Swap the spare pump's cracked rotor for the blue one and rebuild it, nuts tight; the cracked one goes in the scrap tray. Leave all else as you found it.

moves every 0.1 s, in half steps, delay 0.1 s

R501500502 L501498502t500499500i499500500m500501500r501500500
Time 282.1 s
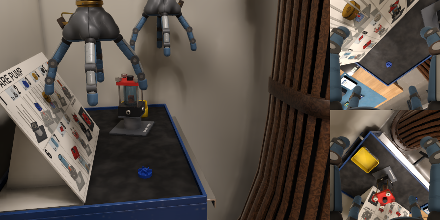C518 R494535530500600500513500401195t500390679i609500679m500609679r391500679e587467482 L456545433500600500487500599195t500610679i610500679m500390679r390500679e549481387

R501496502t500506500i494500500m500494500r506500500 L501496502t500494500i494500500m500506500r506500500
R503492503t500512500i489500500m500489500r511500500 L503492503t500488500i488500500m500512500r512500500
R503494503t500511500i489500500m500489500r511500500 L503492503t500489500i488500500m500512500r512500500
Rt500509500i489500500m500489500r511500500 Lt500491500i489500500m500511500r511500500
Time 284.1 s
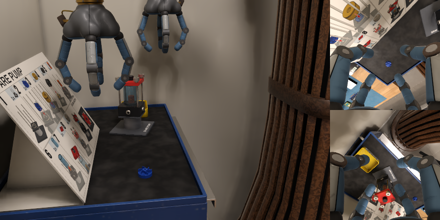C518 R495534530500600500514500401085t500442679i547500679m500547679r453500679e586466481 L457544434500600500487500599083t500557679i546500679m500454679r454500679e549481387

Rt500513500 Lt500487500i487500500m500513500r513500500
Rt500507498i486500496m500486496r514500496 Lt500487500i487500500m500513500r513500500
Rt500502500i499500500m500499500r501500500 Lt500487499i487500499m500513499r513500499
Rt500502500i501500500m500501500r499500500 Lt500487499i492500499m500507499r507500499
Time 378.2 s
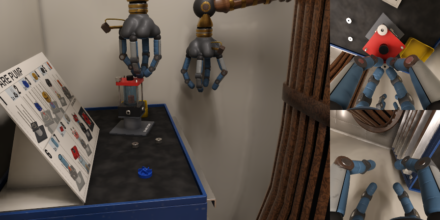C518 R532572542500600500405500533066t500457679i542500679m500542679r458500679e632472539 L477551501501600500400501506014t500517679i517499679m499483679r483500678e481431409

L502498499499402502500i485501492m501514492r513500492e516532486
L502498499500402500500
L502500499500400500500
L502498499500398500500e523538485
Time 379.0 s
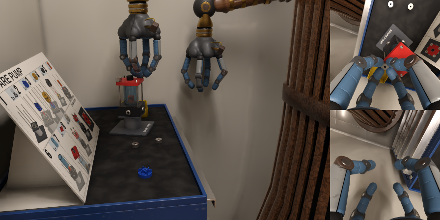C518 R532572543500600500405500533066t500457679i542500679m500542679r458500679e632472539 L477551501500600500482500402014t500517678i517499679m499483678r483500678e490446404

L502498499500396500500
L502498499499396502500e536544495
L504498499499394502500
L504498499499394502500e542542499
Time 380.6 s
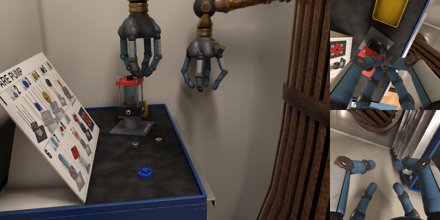C518 R532572543500600500405500533066t500457679i542500679m500542679r458500679e632472539 L477550501500600500539500592018t500519679i520498680m499481679r482500678e526480409

L501490498500610500500t500504500i503500499m500497499r496500500e447468480
L501494498500612500500i504501500e447464482
L502496499500612500500t500503500i504501500m501496500r497500500
L502496499500612500500e448458486
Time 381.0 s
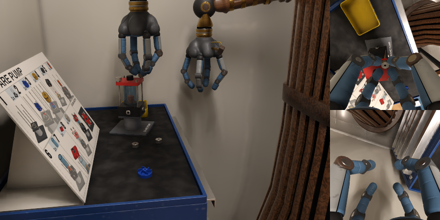C518 R532572542500600500405500533066t500457679i542500679m500542679r458500679e632472539 L477549502500600500594500533024t500522679i522499679m499479678r479500678e515473405

L503498497501610498500i501501500r498500501
L503498497501606498500e449454490
L502498499501606498500
L501496498500606500500
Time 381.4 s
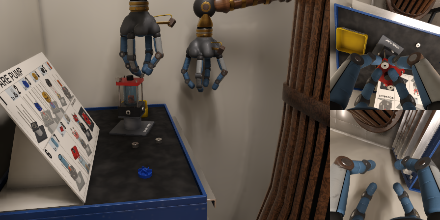C518 R532572543500600500405500533066t500457679i542500679m500542679r458500679e632472539 L477549501500600500588500453027t500523679i523500679m500477679r477500679e505464402

L502498499500606500500e456452501
L502498499501606498500
L502496499501604498500e459450506
L505498497500604500500
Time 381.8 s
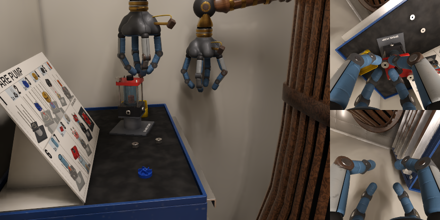C518 R532572542500600500405500533066t500457679i542500679m500542679r458500679e632472539 L477549501500600500526500404027t500523679i524500679m500477679r477500679e495454402

L503498497500602500500
L502498499501602498500e470456513
L502498499500602500500
L502498499500602500500
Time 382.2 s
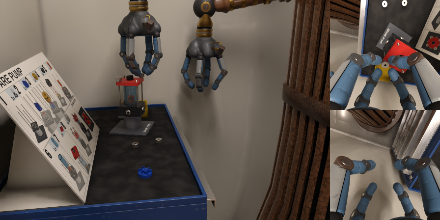C518 R532572542500600500405500533066t500457679i542500679m500542679r458500679e632472539 L477549501500600500450500413027t500523679i524500679m500477679r477500679e488444404

L502498499500600500500e475458516
L501496496500600500500
L503496497500598500500
L504498499500598500500e483464518
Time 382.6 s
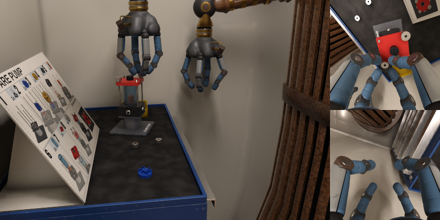C518 R532572543500600500405500533066t500457679i542500679m500542679r458500679e632472539 L477548501500600500402500481027t500523679i524500679m500477679r477500679e482433407

L502502499500598500500
L502504499500598500500t500498500i497500500m500502500r503500500e487466519
L502506499500596500500t500496500i495500500m500505500r505500500
L501506496500596500500t500496500i495500500
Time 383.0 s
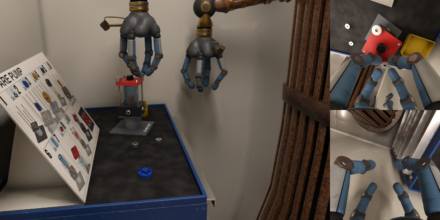C518 R532572542500600500405500533066t500457679i542500679m500542679r458500679e632472539 L477549502500600500411500545025t500523679i523500679m500477679r477500679e479427411

L503504497501572498500t500495500i495500500m500505500r506500500
L502500499500532500500t500496500i495500500m500505500r505500500
Lt500495500i499500500m500505500r506500500
L503500497t500498498i495501497m501505497r505499497
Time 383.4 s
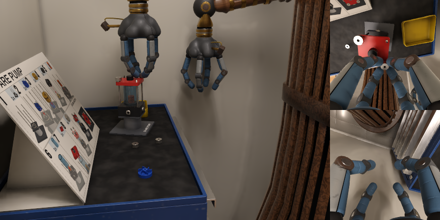C518 R532572542500600500405500533066t500457679i542500679m500542679r458500679e632472539 L477550502500600500437500578017t500518679i518499680m500482680r482500680e478424414

Lt500495496i489501493m501510493r510499493
L503502497500474500500t500491494i484501491m500515491r515499490e502504499
L502500499500434500500t500492496i487500493m500511494r512500493
L502498499500408500500t500492496i486499493m499512494r513500493e510526484
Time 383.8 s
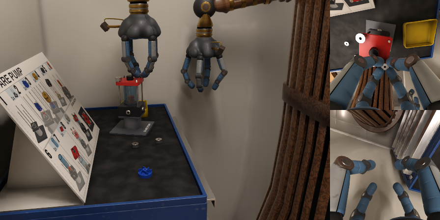C518 R532572543500600500405500533066t500457679i542500679m500542679r458500679e632472539 L477551502500600500421500561013t500517678i517501678m501483678r484499678e479426413

L503498497500402500500i485498492m498513493r513502493
L503498497500402500500
L502498499500402500500i486498492e515532483
L502498499500402500500t500492495
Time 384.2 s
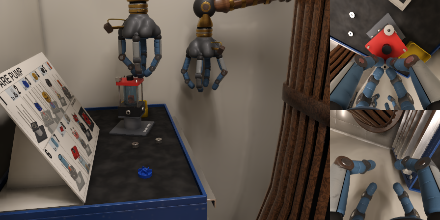C518 R532572542500600500405500533066t500457679i542500679m500542679r458500679e632472539 L477551501501600500400501500013t500517678i517501678m500484678r484500678e481431409

L502498499499402502500
L502498499499400502500e520536487
L502498499500398500500
L502498499500398500500e524538488
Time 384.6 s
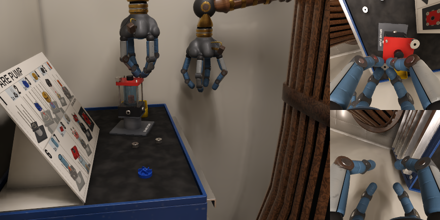C518 R532572542500600500405500533066t500457679i542500679m500542679r458500679e632472539 L477550502500600500428500431013t500517678i517501678m500484678r484500678e485439406

L503498497500398500500
L504498499499398502500e528540489
L504498499499398502500t500492496i486497492r514502492
L504498499500398500500e533542494
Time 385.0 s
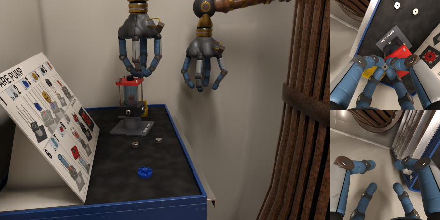C518 R532572542500600500405500533066t500457679i542500679m500542679r458500679e632472539 L477550502500600500497500400013t500517678i517501678m500484678r484500678e491448403

L504498499500396500500
L504498499500394500500e538544498
L504498499500394500500
L504498499499394502500
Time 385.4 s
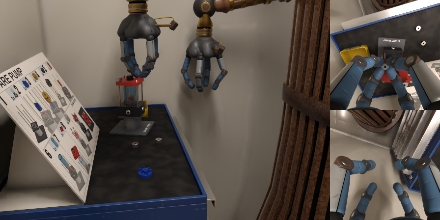C518 R532572542500600500405500533066t500457679i542500679m500542679r458500679e632472539 L477550501501600500570500429014t500517678i517500678m500484678r484501678e499458402

L504498499499394502500e544542506
L504498499499394502500
L504498499500392500500e547540511
L504498499500388500500
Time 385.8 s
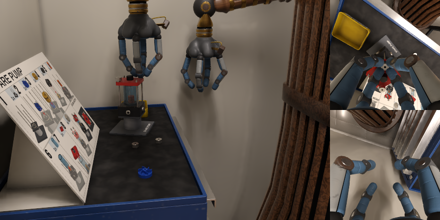C518 R532572542500600500405500533066t500457679i542500679m500542679r458500679e632472539 L477550501501600500600499502013t500517678i517500678m500484678r484500678e509468403

L504498499499388502500e550536515
L504498499499390502500t500493496i488498493m499511494r513502493
L504498499499390502500t500497498i494499497m499505497r506501497e544528520
L504498499499392502500t500501500i501500500m500499500r499500500
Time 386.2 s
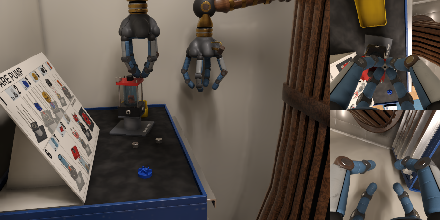C518 R532572543500600500405500533066t500457679i542500679m500542679r458500679e632472539 L477550501501600500564499577014t500517678i517500678m500484678r484500678e520476407

L502496499499442502500
L502490499499530502500t500501500i501500500m500499500r498500500e485492494
L502488501501590502500t500502500i501500500m500498500r498500500e458476480
L502490499502608501500t500504500i503500499m500497499r496500500e450468478
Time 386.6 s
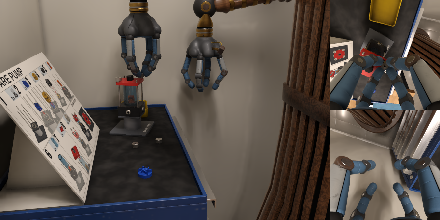C518 R532572543500600500405500533066t500457679i542500679m500542679r458500679e632472539 L477549502500600500561500579018t500519678i519500679m500481679r481500679e521477407

L501492498500612500500t500503500m500497500e449464480
L501494498500612500500t500502500i503500500m500497500r496500500e446460484
L502498499501612498500t500501500
L504498499501610498500t500501500i502500500m500498500e449458488
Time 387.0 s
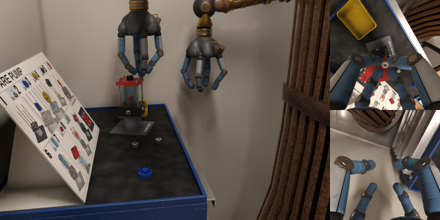C518 R532572542500600500405500533066t500457679i542500679m500542679r458500679e632472539 L477548501499600500599501517024t500522678i522500678m500478678r478500679e513471404

L504498499501606498500i501500500
L503498497500606500500t500501500e452454495
L503498497500606500500t500501501i501500501
L501496498501606498500e454452500
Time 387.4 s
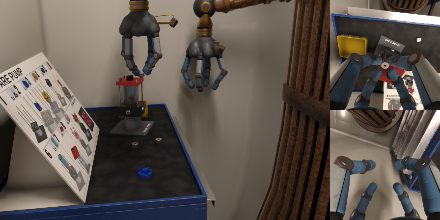C518 R532572543500600500405500533066t500457679i542500679m500542679r458500679e632472539 L477548501499600500579501439026t500523678i523500678m500477678r477500679e503462402

L502498499501606498500
L501498498500606500500e459452506
L502498499500604500500
L502496499500602500500e466454510
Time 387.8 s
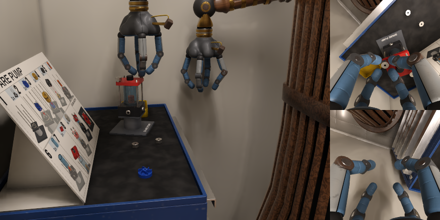C518 R532572542500600500405500533066t500457679i542500679m500542679r458500679e632472539 L477548501500600500510500401027t500524679i524500679m500477678r477500679e493452402

L504498499501602498500
L503498497501600498500e472456513
L503498497500600500500
L502496499500602500500
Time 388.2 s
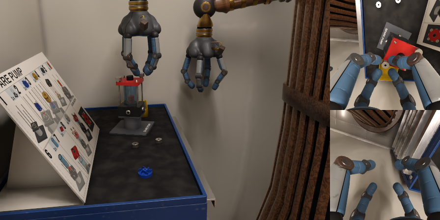C518 R532572542500600500405500533066t500457679i542500679m500542679r458500679e632472539 L477548501500600500438500422027t500524679i524500679m500477678r477500679e487442404

L502498499500602500500e477458517
L502498499500598500500
L502498499500598500500
L503500497500598500500e485466517
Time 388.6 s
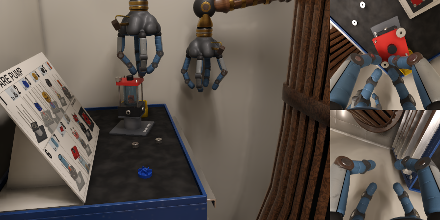C518 R532572542500600500405500533066t500457679i542500679m500542679r458500679e632472539 L477548502500600500401500487027t500524679i524500679m500477678r477500679e482433408

L503502497500596500500t500498500i498500500m500501501r501500500
L502506499500596500500t500495500i494500500m500504501r505500501e489470520
L502508499501598498500t500495499r505500500
L501504498501580498500t500494500i494500500m500506500r505500500
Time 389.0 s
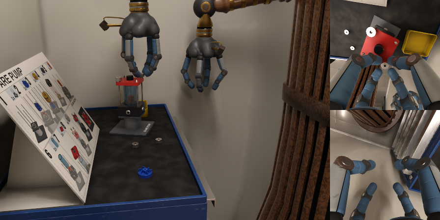C518 R532572542500600500405500533066t500457679i542500679m500542679r458500679e632472539 L477550501500600500418500558023t500521679i521500680m500478679r479500679e479426412

L503502497502540501500t500495500i494500499m500506499r506500499
Lt500496500i493500499m500506499r506500499
Lt500499499i497500499m500502499r501500499
Lt500495497i492500495m500507496r506499496
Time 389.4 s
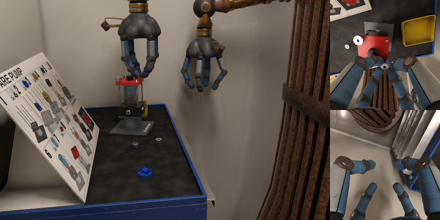C518 R532572542500600500405500533066t500457679i542500679m500542679r458500679e632472539 L477550502500600500437500578015t500517680i518500680m500482680r483501680e478424413

L502500499500480500500t500491495i487500492m500512493r511499493e501502502
L502498499500442500500t500488493i483500490m500516491r516499491
L502498499500414500500t500489494i484500491m500515492r515500492
L505498497500402500500e512532487
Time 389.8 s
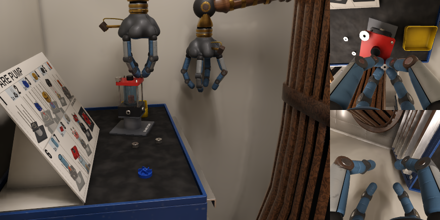C518 R532572543500600500405500533066t500457679i542500679m500542679r458500679e632472539 L477550502500600500417500556013t500516679i517500679m500483679r484500678e478425413

L505498497500400500500
L504498499500400500500e516536486
L504498499500398500500
L504498499500398500500e518534486
